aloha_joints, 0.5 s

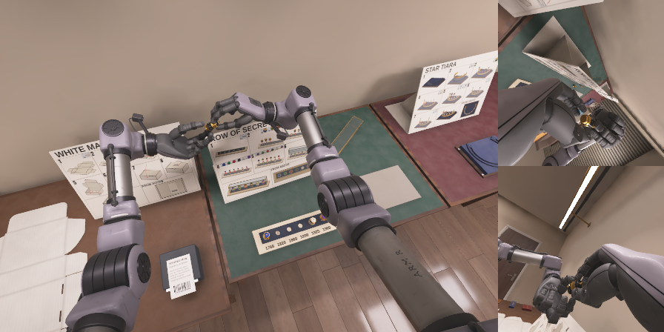R joints 53 7 40 108 -86 -75, 659 -61 378, 2 93 -38, 23 36 90, 12, tips 15 33 125, 22 61 125, 5 60 125, -12 44 55, -28 41 51. L joints 52 -4 49 73 -91 100, 660 -21 363, -3 -92 38, -1 38 92, 29, tips 15 -24 124, 22 -68 126, 5 -69 125, -11 -40 67, -27 -38 60. Torso joints 581. Base. Head -17 60. Camera 223 -20 877, 47 -15 -87, -30 -96 0
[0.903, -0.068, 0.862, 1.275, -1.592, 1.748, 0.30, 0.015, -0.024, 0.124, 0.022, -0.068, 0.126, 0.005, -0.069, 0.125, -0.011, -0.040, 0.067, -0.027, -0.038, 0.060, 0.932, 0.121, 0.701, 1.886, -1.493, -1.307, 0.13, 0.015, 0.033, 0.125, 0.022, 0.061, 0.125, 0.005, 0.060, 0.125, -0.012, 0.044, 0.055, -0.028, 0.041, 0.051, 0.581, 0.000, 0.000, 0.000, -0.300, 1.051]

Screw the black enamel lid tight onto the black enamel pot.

[0.900, -0.085, 0.875, 1.264, -1.582, 1.753, 0.10, 0.016, -0.037, 0.122, 0.022, -0.058, 0.124, 0.005, -0.058, 0.123, -0.011, -0.040, 0.065, -0.027, -0.038, 0.059, 0.912, 0.122, 0.745, 1.880, -1.472, -1.270, 0.00, 0.016, 0.046, 0.120, 0.021, 0.053, 0.122, 0.005, 0.055, 0.124, -0.012, 0.044, 0.055, -0.028, 0.041, 0.051, 0.581, 0.000, 0.000, 0.000, -0.300, 1.051]
